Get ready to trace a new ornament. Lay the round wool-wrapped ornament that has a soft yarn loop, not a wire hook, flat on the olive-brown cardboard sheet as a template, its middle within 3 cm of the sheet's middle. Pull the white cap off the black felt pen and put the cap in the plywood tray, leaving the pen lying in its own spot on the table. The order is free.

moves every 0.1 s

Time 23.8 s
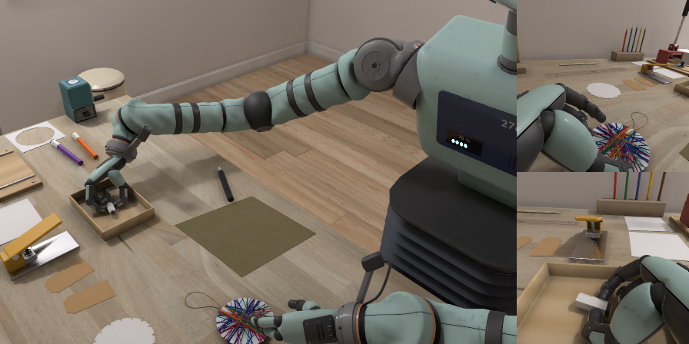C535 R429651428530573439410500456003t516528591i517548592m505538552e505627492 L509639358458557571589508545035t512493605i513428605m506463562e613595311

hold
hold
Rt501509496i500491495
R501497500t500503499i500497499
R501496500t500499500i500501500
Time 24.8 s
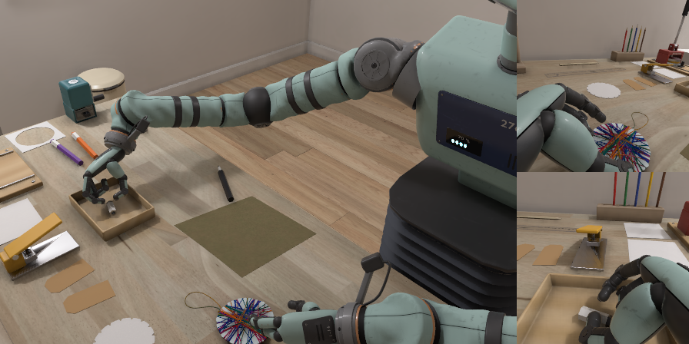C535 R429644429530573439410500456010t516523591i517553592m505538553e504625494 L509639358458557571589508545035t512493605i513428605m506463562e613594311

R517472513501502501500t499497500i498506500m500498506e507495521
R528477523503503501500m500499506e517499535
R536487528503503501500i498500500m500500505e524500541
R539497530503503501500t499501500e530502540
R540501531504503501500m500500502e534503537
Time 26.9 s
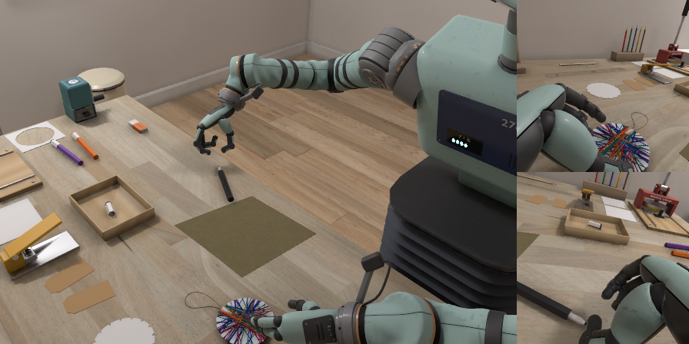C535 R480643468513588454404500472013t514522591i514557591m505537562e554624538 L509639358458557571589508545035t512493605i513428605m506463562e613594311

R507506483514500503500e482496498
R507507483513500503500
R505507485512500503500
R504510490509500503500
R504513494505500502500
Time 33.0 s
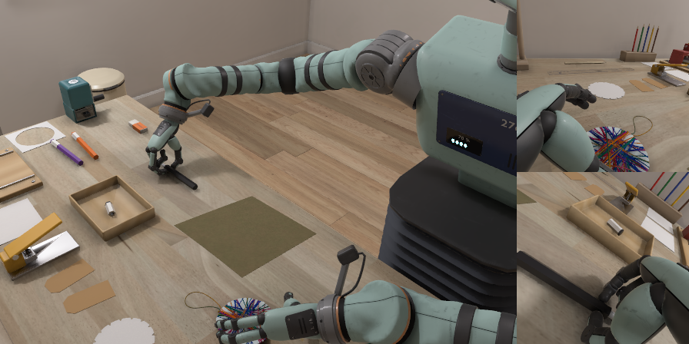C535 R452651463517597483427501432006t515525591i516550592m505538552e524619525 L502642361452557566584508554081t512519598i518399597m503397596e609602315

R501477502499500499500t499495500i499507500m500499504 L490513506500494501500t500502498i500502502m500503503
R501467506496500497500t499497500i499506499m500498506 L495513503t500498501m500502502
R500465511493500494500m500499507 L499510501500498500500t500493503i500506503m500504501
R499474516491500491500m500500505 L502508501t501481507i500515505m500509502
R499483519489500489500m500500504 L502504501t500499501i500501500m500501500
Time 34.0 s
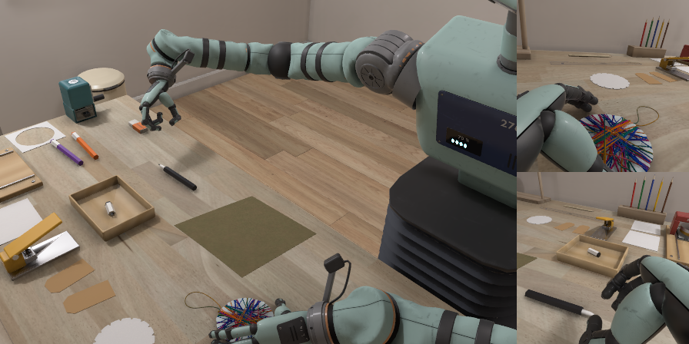C535 R451631479545576453427501432013t514521591i515557591m505536562e519609526 L499649363448557563580508559081t514522597i518402599m504401600e607612319

R499491518489500491500e489503489
R500493514491500492500e489504488 Lt499497501
R501495509495500494500e491503490
R501497504498500498500 Lt498498500
Lt498498500
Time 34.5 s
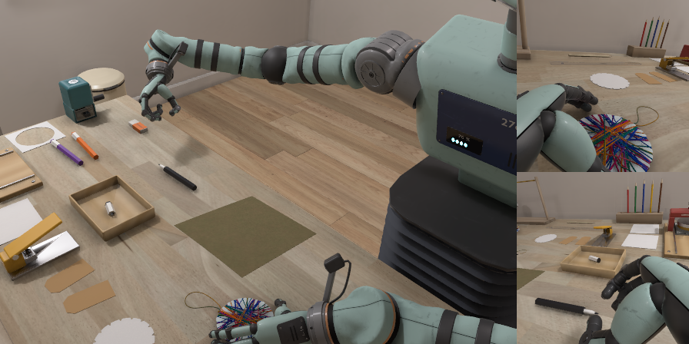C535 R450629484552564444427500432013t514521591i515557591m505536562e516611522 L499649363448557563580508559081t514520598i518402599m504401600e607611320

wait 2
Lt499495503i500506504m500506504
Lt499490506i500512506m500512505
Li500514506m500513505
Li500507503m499507503
Lt498493502m499505501
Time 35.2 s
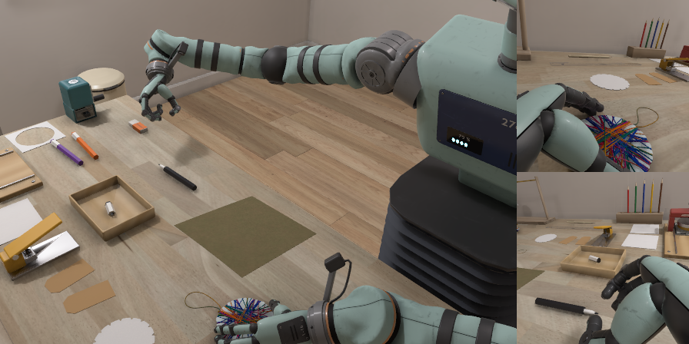C535 R450629484552565444427500432013t514521591i515557591m505536562e516611522 L499649363448557563580509559081t515512603i517414605m505410605e607611319

Li500502500m499505500
hold
Lt498499500i500501500m499500500
Lt498494502i500501501m499501501
Lt498489503i500504502m499503501
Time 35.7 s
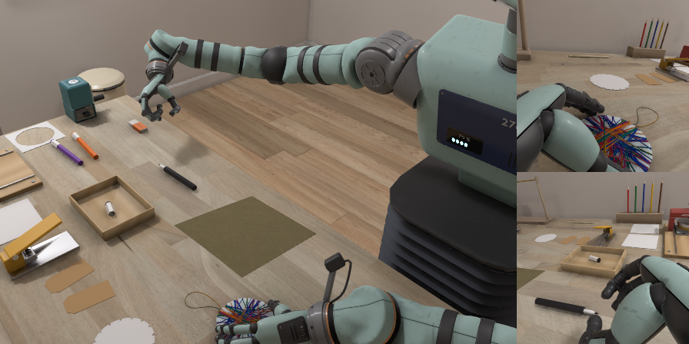C535 R450629484552565444427500432013t514521591i515557591m505536562e516611522 L499649363448557563580509559081t515510603i517415605m505410604e607611319

Lt498488503i500506502m499504501
Lt497488503i500507501m499507501
Li500505500m499508501
Lt497491502i500503500
hold
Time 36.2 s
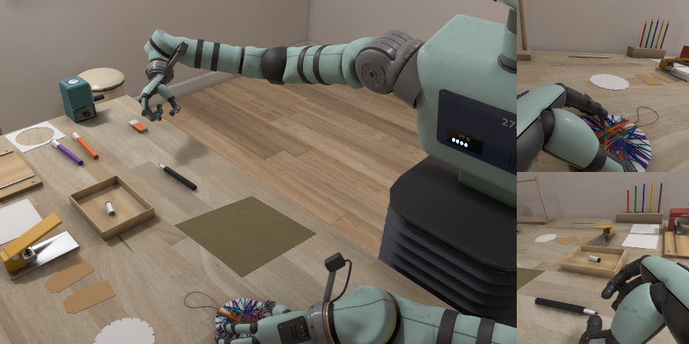C535 R450629484552565444427500432013t514521591i515557591m505536562e516611522 L499649363448557563580509559077t516506605i517424607m505410605e607611319

L501498501t497494501i500499500m499506501
L501494501t496496501i500498500
L501487500t497498500
R502497500 L501479500t499498500i500498499m500505501
L501471503m500505501
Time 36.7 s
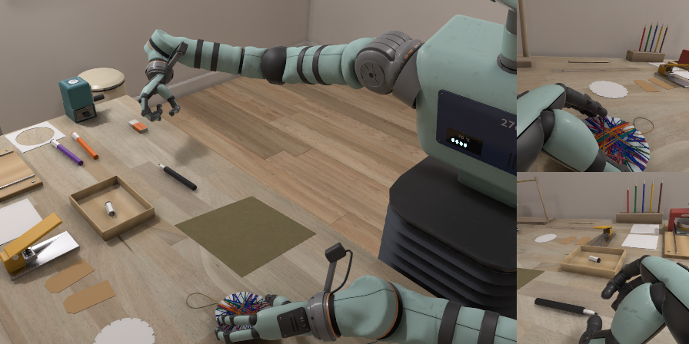C535 R450629484552565444427500432013t514521591i515557591m505536562e516611522 L499644363448557563580509559077t513506604i517422607m504412605e606608318

L501465508500501500500t501497501m500505501e492473496
L499466518500502500500t501496501e488474500
L497473532500504500500e483483507
L496481542500505500500m500504500e479493513
L495491546500504500500t500497501e477501517
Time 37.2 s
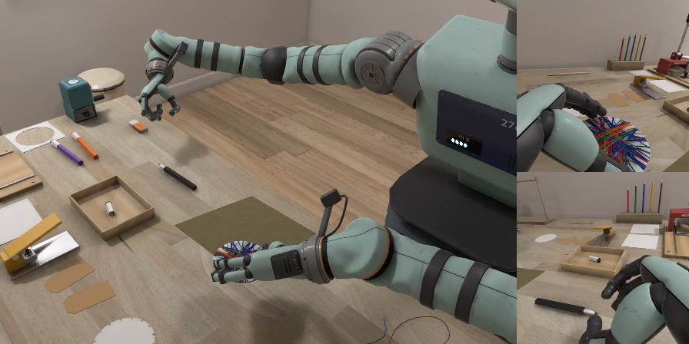C535 R450629484552565444427500432013t514521591i515557591m505536562e516611522 L497629379451558566583508554077t514506604i517421606m504413605e600598320

L495497547500504501500e476506521
L496498548500505501500
L496497548500505500500
L496498548500505500500
L497504546500505501500e479508527
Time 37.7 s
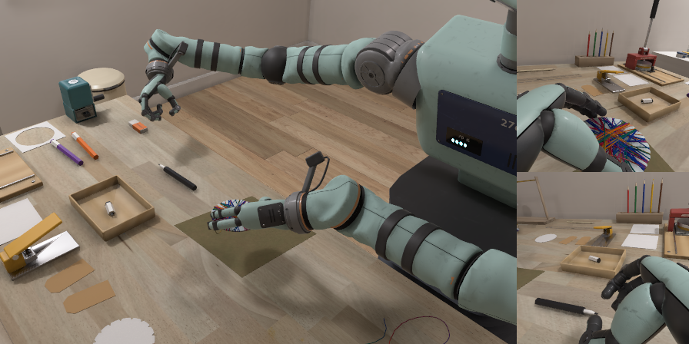C535 R450629484552565444427500432013t514521591i515557591m505536562e516611522 L494629403457558569588509548077t514507605i517421606m504414605e587601332

L500513542501504501500e483513527
L504522531501503500500e492521521
L508529515500502500500e502527512
R502498499 L509530502e507526505
L508526497e508521502
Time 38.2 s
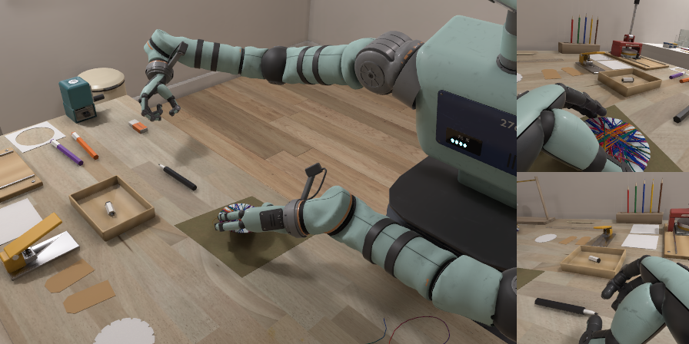C535 R450629484552565444427500432013t514521591i515557591m505536562e516611522 L496644416460557572590509543077t514506605i517421606m504414605e585612341

L507518497
L505510498
L503504499
L502501499
hold
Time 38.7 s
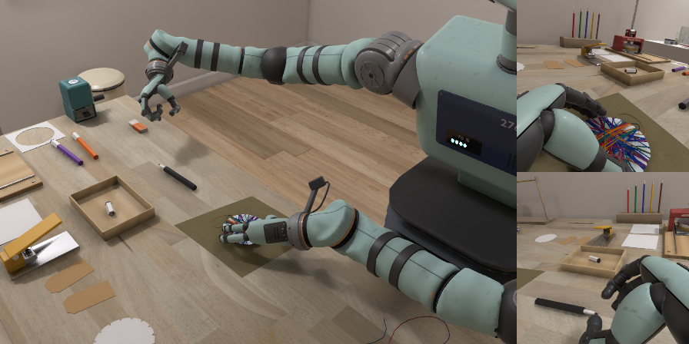C535 R450629484552565444427500432013t514521591i515557591m505536562e516611522 L497648415460557572590509543076t514506605i517421606m504414605e587617341

Lt499496501m500502500
hold
Lt499498501i500498500m500501500
L501497500t499504499i500492498m500496499
Lt498511496i500485495m500491497
L501497500t498513494i500485494m500490496
L501495500t500510495
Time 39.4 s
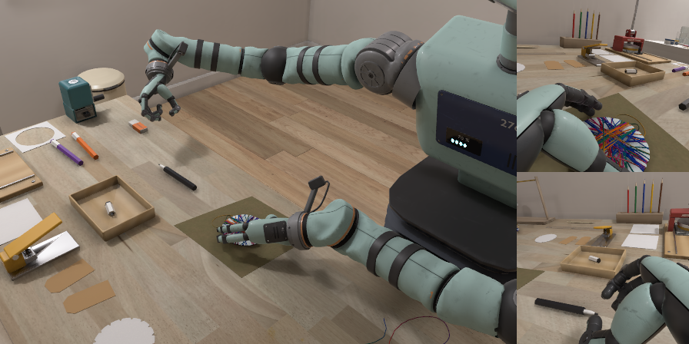C535 R450629484552565444427500432013t514521591i515557591m505536562e516611522 L497648415460557572590509543081t512514602i517408602m503406603e587617341

L502492500
L504485500
L507476499500500499500
L515470497499500497500e498474487
L526466496498500496500e501468481
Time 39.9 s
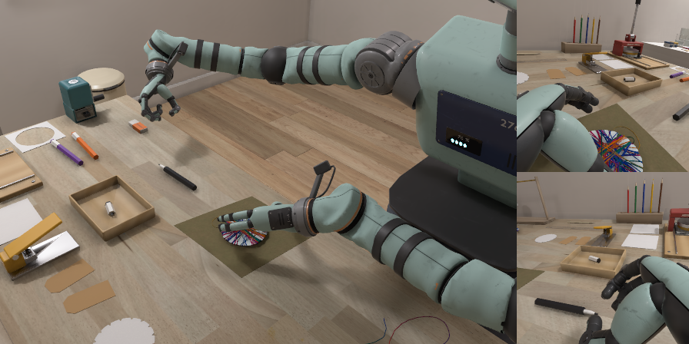C535 R450629484552565444427500432013t514521591i515557591m505536562e516611522 L500639414461558571590507543081t513519599i518403600m503403601e587610337

L532467495498500495500e505469480
L534472494498500494500e507472482
L530478495498501495500e507476485
L523483496499501496500e505482489
L514489498499500497500e503488494
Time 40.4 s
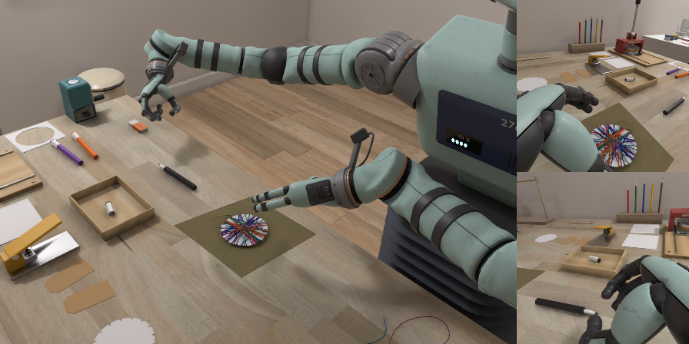C535 R450629484552565444427500432013t514521591i515557591m505536562e516611522 L515626412466563569590502543081t513519599i518403600m503403601e590597328

L507495499e501494498
hold
hold
L501498500
hold
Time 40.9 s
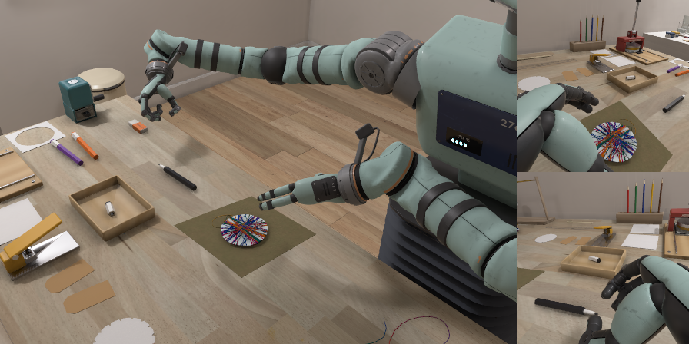C535 R450629484552565444427500432013t514521591i515557591m505536562e516611522 L517625411467565569590500543081t513519599i518403600m503403601e590595327

hold
hold
hold
hold
hold
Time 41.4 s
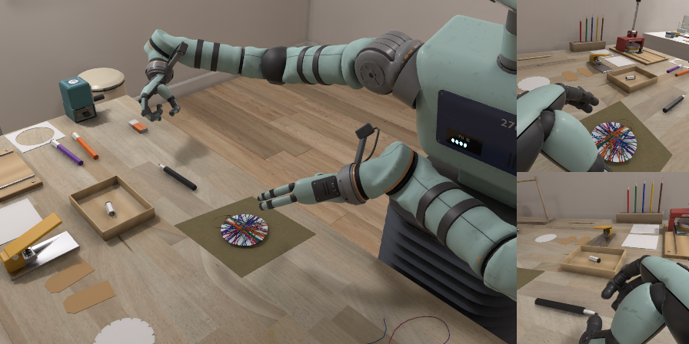C535 R450629484552565444427500432013t514521591i515557591m505536562e516611522 L517625411467565569590500543081t513519599i518403600m503403601e590595327

done
